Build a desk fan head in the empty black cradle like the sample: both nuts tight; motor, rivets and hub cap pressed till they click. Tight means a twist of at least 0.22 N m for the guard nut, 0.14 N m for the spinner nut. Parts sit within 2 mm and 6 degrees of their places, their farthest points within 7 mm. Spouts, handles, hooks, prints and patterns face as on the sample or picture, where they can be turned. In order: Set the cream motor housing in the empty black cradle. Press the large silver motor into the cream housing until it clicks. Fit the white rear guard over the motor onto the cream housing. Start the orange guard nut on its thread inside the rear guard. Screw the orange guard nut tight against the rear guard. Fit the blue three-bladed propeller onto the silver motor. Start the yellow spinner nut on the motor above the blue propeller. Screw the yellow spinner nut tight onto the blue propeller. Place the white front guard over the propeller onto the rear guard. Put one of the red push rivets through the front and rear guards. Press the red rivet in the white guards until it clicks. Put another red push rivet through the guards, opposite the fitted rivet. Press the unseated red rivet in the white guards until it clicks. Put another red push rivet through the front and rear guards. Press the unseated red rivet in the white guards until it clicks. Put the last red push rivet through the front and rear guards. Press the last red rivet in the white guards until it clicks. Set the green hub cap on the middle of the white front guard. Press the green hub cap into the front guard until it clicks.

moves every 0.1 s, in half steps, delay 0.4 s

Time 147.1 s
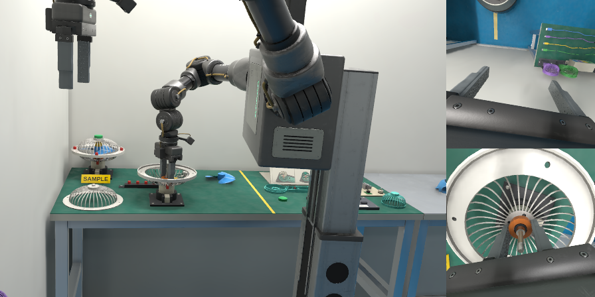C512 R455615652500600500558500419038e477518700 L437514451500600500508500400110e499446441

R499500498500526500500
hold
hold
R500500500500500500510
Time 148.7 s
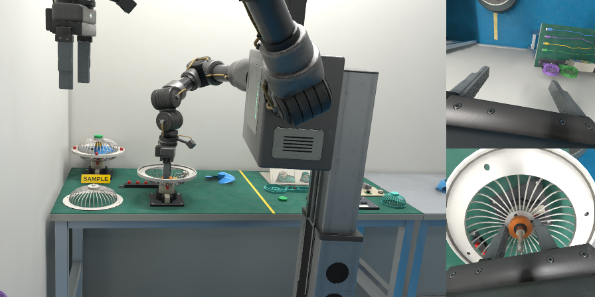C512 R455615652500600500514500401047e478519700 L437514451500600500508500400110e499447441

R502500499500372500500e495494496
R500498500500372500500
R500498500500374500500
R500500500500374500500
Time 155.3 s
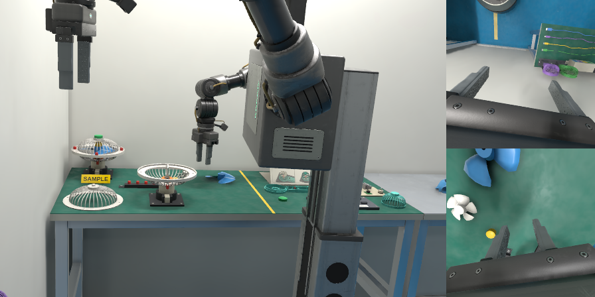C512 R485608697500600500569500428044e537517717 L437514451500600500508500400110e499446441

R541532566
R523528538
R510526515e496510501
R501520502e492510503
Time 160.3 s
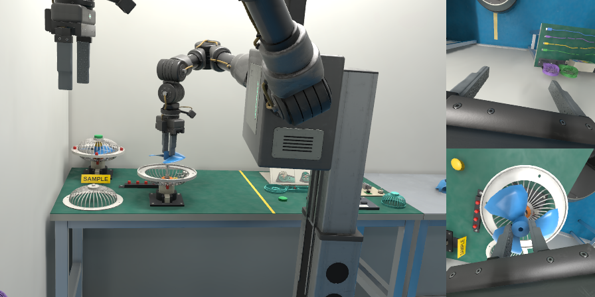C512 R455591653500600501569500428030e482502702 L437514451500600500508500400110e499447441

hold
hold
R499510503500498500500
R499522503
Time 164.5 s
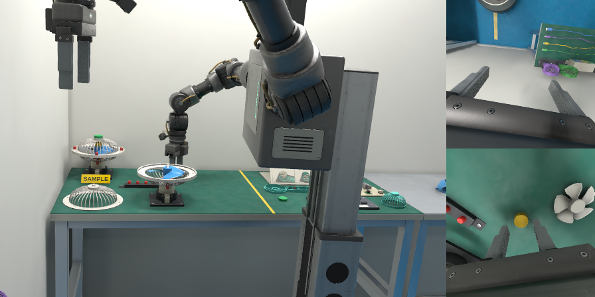C512 R457625707500600499540500592044e505519713 L437514451500600500508500400110e499447441

R500508500
R499522503
R498532504
R499534503
R498524501501500502460
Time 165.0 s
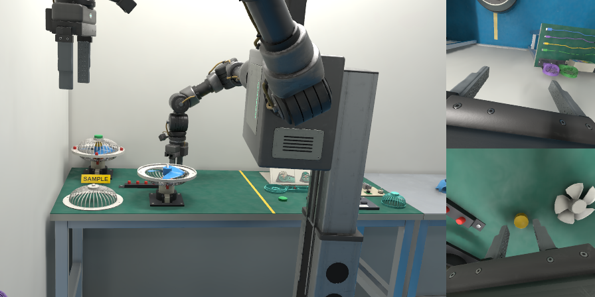C512 R457626707500600500540500592044e505519713 L437514451500600500508500400110e499447441

R502514499500500500460
R502504499500500500460
hold
R500500500
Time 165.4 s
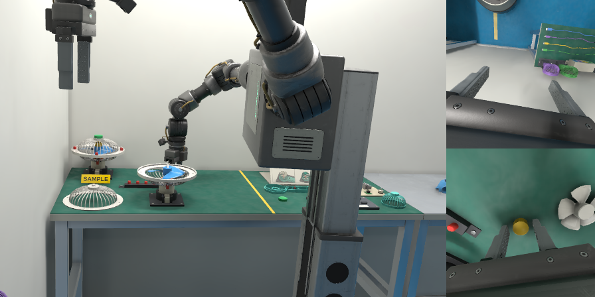C512 R457631708500600500540500592044e502521712 L437514451500600500508500400110e499447441

hold
R500492500
R500478500
R500460500
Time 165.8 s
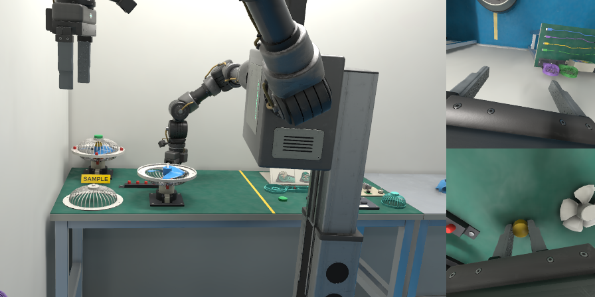C512 R457633708500600500540500592027e502521712 L437514451500600500508500400110e499447441

R500440500
R501434497502498499500
R499442488500490500500
R498450472500470500500
R497442449500444500500
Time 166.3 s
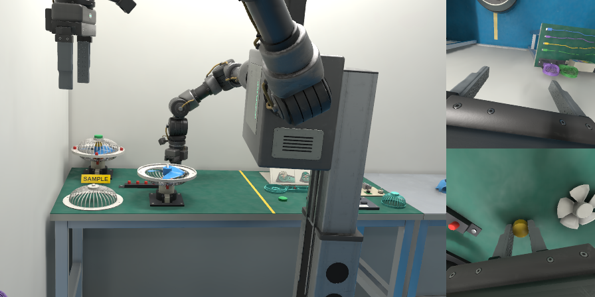C512 R457630708500600500540500592027e504520713 L437514451500600500508500400110e499447441

R495430427502422499500
R495420410499406498500
R495418402499400498500
R496420397499396498500e462474489 Le500500500
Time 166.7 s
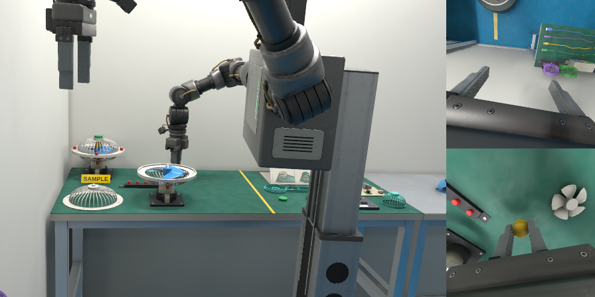C512 R457617706500600500532500595027e509518714 L437514451500600500508500400110e499447441

R496426392501394497500e443464483
R496434385499394498500e429450473
R498454381499398498500e418446463
R500482380499402498500e411456456
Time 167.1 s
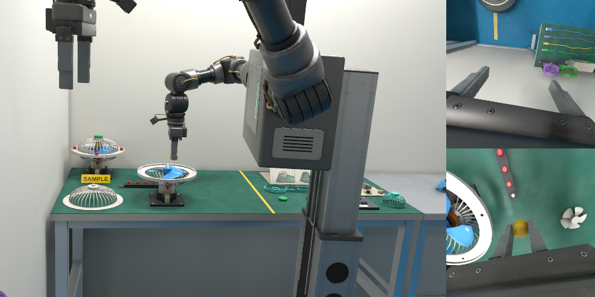C512 R456602689499600500474500596027e507515714 L437514451500600500508500400110e499447441

R503512395499412498500e413476452
R502530427499424498500
R501536458499442498500
R501536483497466499500
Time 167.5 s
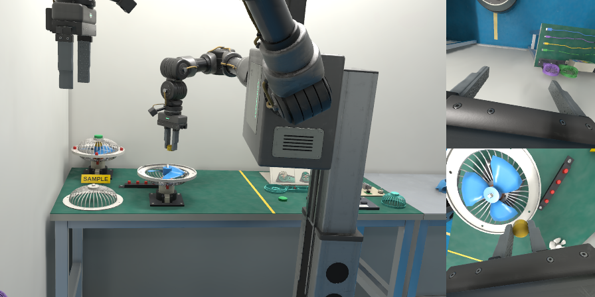C512 R455589668499600500417499556027e495506709 L437513451500600500508500400110e499446441

R501526494498484501500
R502514499
hold
hold
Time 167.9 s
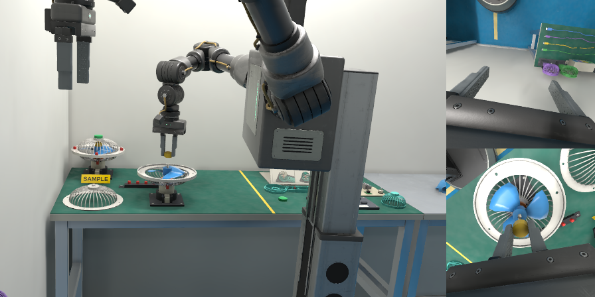C512 R455593652500600501400500506027e481504702 L437514451500600500508500400110e499447442

hold
R499508498
R499516498
R499520498
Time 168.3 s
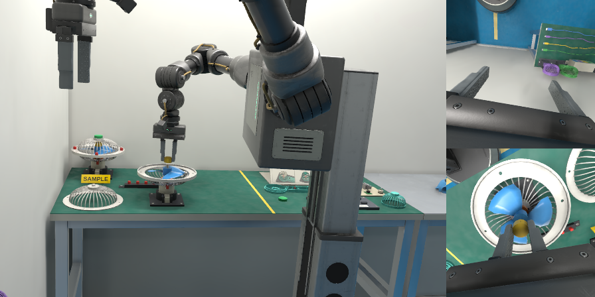C512 R455597652500600500400500498027e480506701 L437514451500600500508500400110e499447442

R500518500500506500500
R500512500500530500500
R500506500500560500500
R499502498500592500500e497496499
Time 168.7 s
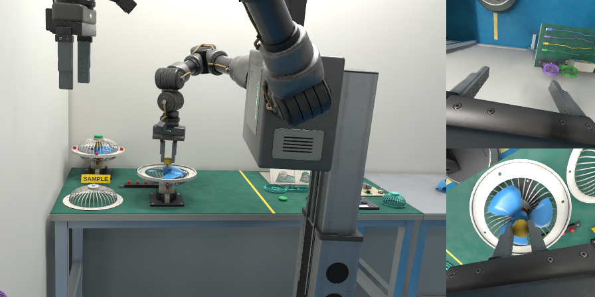C512 R455598651500600500400500499027e479507701 L437514451500600500508500400110e499447441

R499502498500614500500
R499502498500626500500
R500502500500626500500
R500502500500628500500e500498500
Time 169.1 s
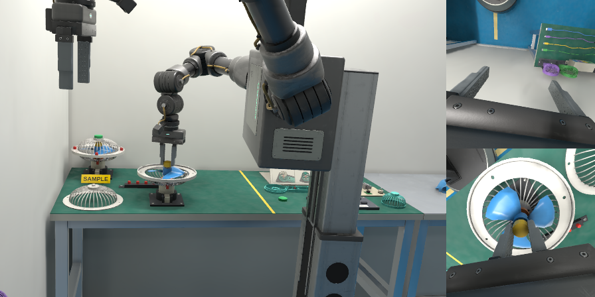C512 R455601651500600500402500518027e479508701 L437514451500600500508500400110e499447441

R500502500500628500500
R500502500500628500500
R499502498500630500500
R499502498500630500500e499500498
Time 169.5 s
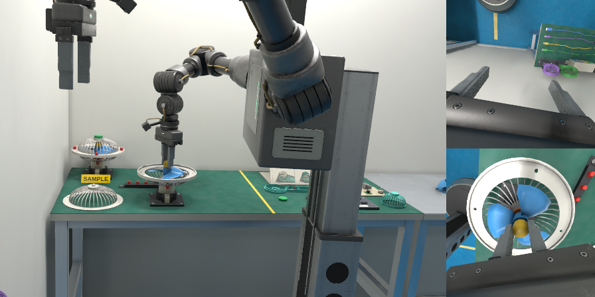C512 R455601651500600500436500577027e478508701 L437514451500600500508500400110e499447441

R501502497500628500500
R501502497500628500500
R499502498500626500500e498498501
R499502498500628500500
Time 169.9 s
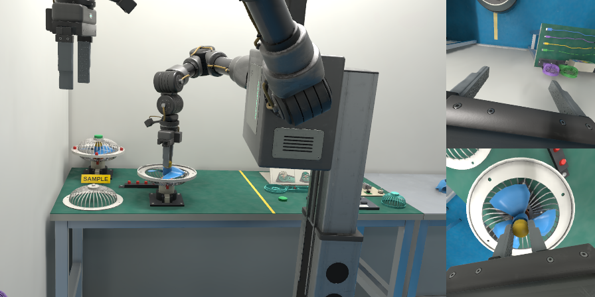C512 R455601652500600500529500596027e479508701 L437514451500600500508500400110e499447441

R499502498500628500500
R501502497500628500500
R499502498498628501500e504500502
R499502498498628501500
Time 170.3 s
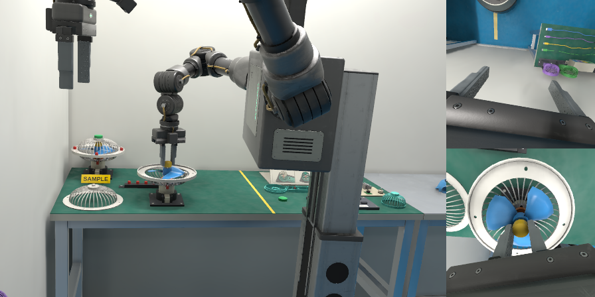C512 R455601652500600500587500549027e479508701 L437514451500600500508500400110e499447442

R499502498498628501500
R499502498500628500500
R499502498500624500500e501498502
R499502498500608500500
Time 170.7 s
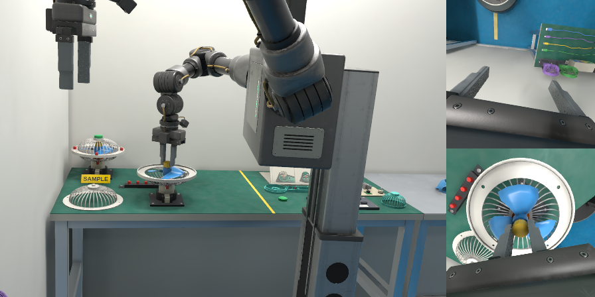C512 R455601652501600500589500455027e479508701 L437514451500600500508500400110e499446441

R499502498499586503500
R499502498498552501500
hold
R497502499
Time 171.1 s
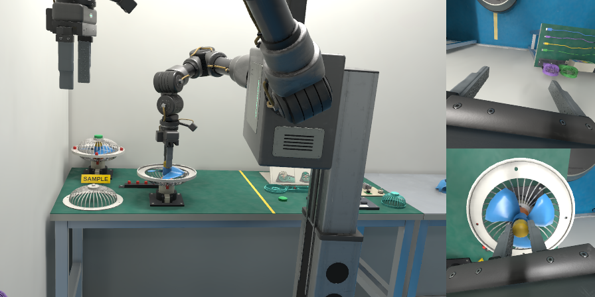C512 R455601651501600500523500403027e479509701 L437514451500600500508500400110e499446441

hold
hold
R500500500500500500500
hold
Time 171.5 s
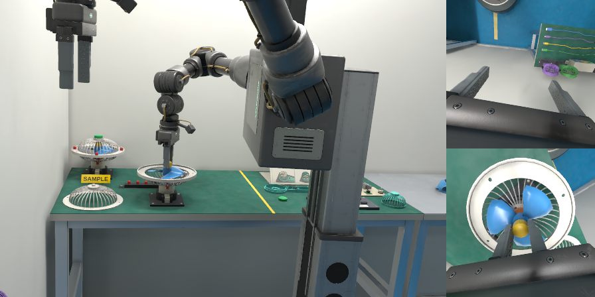C512 R455601651500600500483500402027e479509701 L437513451500600500508500400110e499446441

hold
hold
hold
hold
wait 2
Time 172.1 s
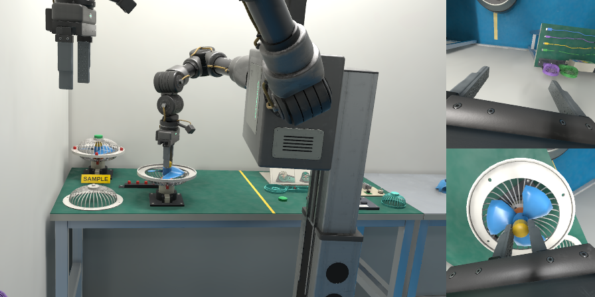C512 R455601651501600500482500402027e479509701 L437514451500600500508500400110e499447441

R500500500500500500510
R500500500500500500508
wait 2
R500500500500494500500
R500500500500466500500
R497502499500436500500
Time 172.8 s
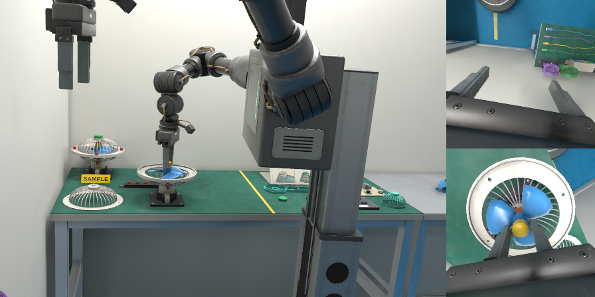C512 R455601651501600500482500402037e479509701 L437514451500600500508500400110e499447441

R499502498500404500500
R500500500500384500500e499500498
R500500500500372500500
R500500500498370501500e502498499
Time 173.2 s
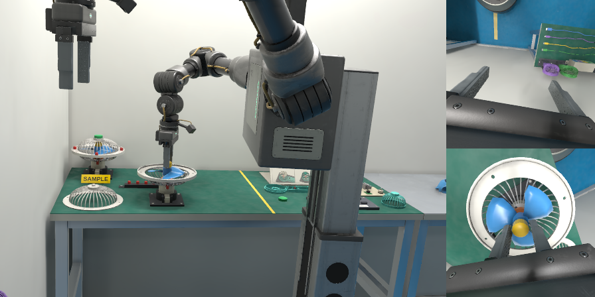C512 R455601651501600500496500400035e479509701 L437514451500600500508500400110e499447441

R500500500500368500500
R500500500500368500500
R500500500500370500500e498498497
R500500500500370500500
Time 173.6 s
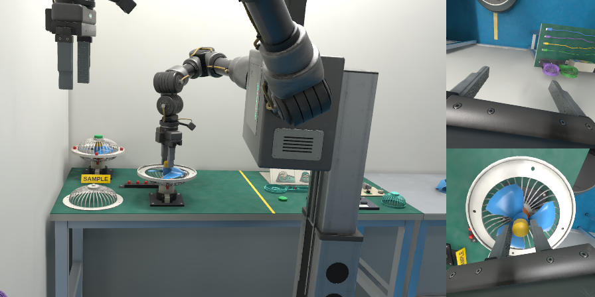C512 R455601651500600500568500426035e479509701 L437514451500600500508500400110e499447441

R500498500500372500500
R502500499500370500500e499500498
R500500500500370500500
R500500500500370500500
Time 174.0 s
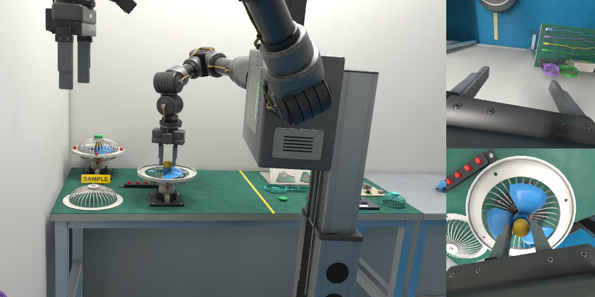C512 R455601651500600500600500507035e479509701 L437514451500600500508500400110e499447441

R500498500500370500500e501498502
R501500502500370500500
R500500500500370500500e498492501
R500500500500370500500
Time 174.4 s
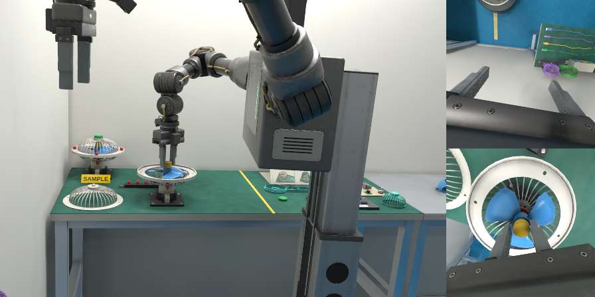C512 R455601651500600500566500575035e478509701 L437514451500600500508500400110e499447442

R500500500500370500500
R500502500500370500500
R500500500500370500500e501496502
R500498500500368500500
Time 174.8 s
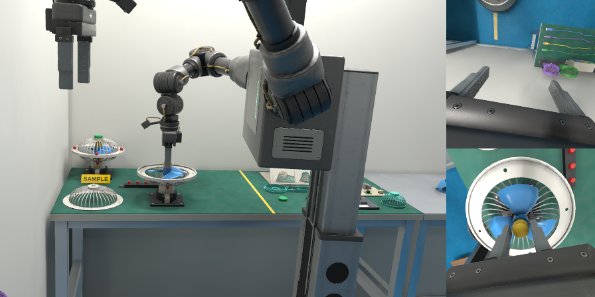C512 R455601651500600500474500597035e479509701 L437513451500600500508500400110e499447441

R500498500500370500500
R500500500500370500500
R500500500499370498500e501496502
R500500500500374500500
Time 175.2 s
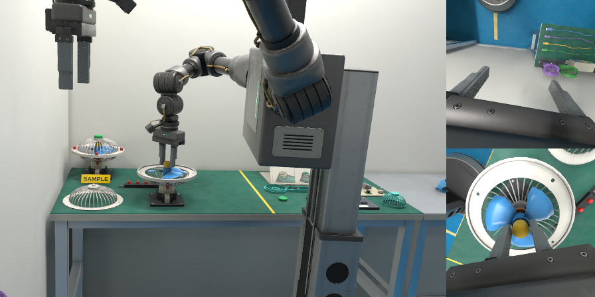C512 R455601651500600500409500540035e478509701 L437514451500600500508500400110e499446441

R500500500500392500500
R502500499500422500465
R500500500500484500500
R500500500500544500500
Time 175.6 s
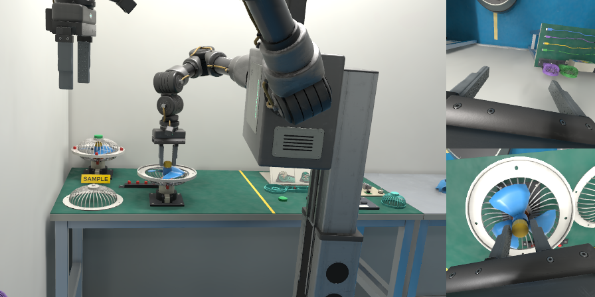C512 R455601651500600500411500455035e479508701 L437514451500600500508500400110e499446441

R500500500500594500500e499496498
R500500500500620500500
R500500500500630500500
R500500500500630500500e500502500
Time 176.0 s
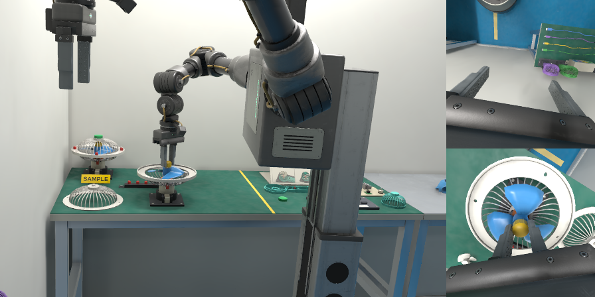C512 R455601651500600500432500426027e479509701 L437514451500600500508500400110e499446441

R500500500500630500500
R499500498500630500500e498494501
R499500498500632500500
R499500498498630501500
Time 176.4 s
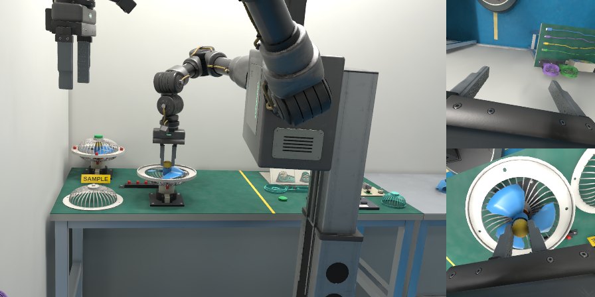C512 R455601651500600500400500497027e479509701 L437514451500600500508500400110e499447441

R499500498498630501500
R500500500498630501500e505498504
R499500498498632501500
R499500498498632501500
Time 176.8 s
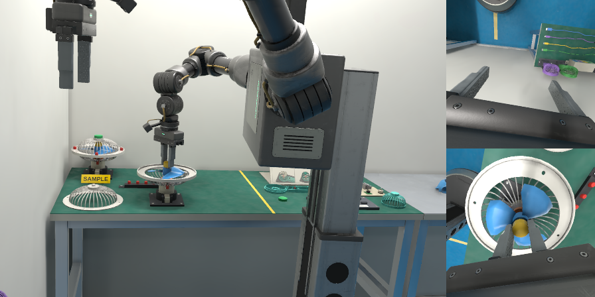C512 R455601651501600501434500575027e478508701 L437514451500600500508500400110e499446441

R499500498500630500500
R499500498498630501500e504498502
R499500498498630501500 L500500500
R499500498499632503500
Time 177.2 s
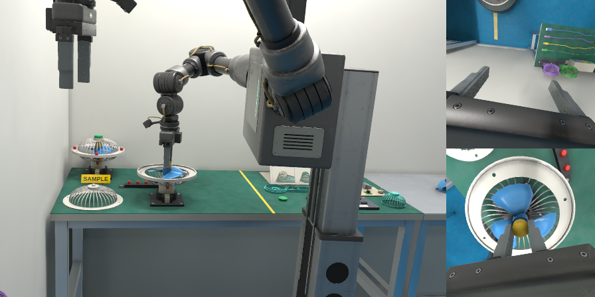C512 R455601652501600500517499598027e478508701 L437513451500600500508500400110e499446441

R499500498499630503500
R497500499499632503500e504498502
R497500499498630501500
R499500498501632502500
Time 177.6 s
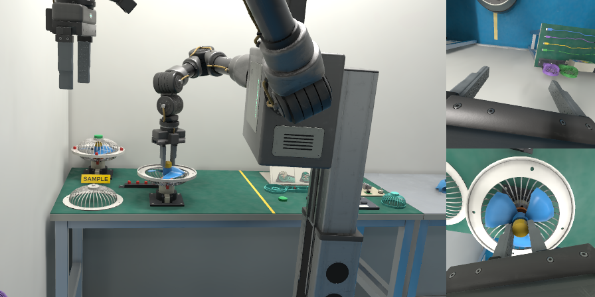C512 R455601651501600500587499549027e478508701 L437514451500600500508500400110e499446441

R499500498501630502500
R500500500501630502500e501500502
R500500500501630502500
R500500500501626502500
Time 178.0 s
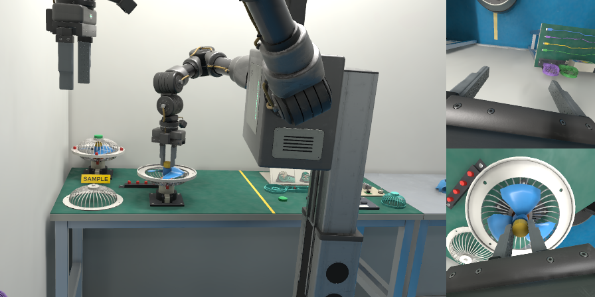C512 R455601651501600500596499473027e479509701 L437514451500600500508500400110e499447441

R500500500500610500500e501496502
R500500500500584500500
R500500500500548500500
hold
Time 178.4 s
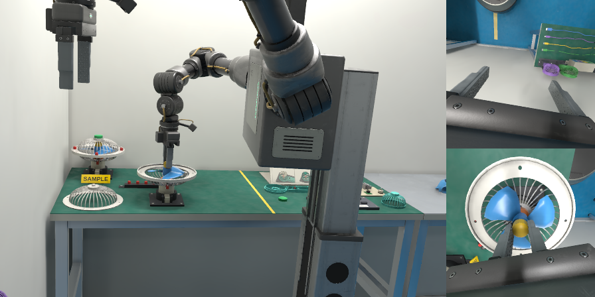C512 R455601651500600500530500405027e479509701 L437514451500600500508500400110e499446441

R500500500500504500500
hold
R499500498500500500510
R499500498501500502508
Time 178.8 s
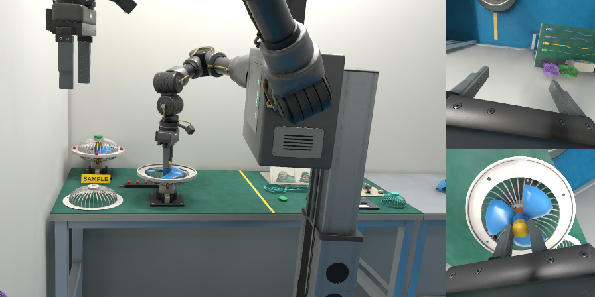C512 R455601651500600500482500402027e479509701 L437514451500600500508500400110e499446441

hold
R500500500
hold
R501500502500480500500
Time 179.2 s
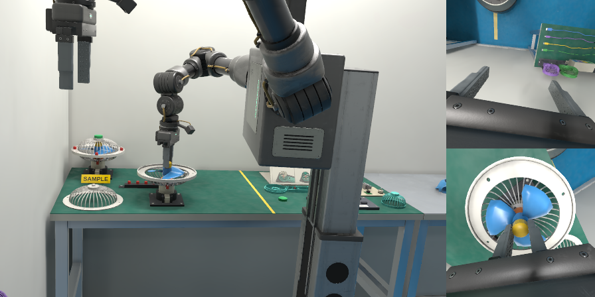C512 R455601651500600500481500402027e479509701 L437514451500600500508500400110e499446441

R500500500500452500500
R500500500500418500500
R500500500502392499500
R501500502502376499500e498498497
